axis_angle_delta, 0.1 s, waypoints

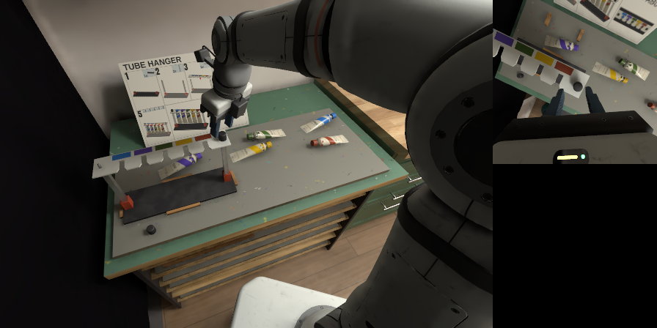R 414 337 255, 11 24 -97, 90 -43 0, 41. Base. Head 14 49. Camera -1 169 624, 64 16 -75, 24 -97 0

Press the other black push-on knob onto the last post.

position: -6.4 1.6 -0.7; rotation: 0.42 0.00 0.91 5.5
base: 0.0 0.0 0.0
head: -0.3 0.0
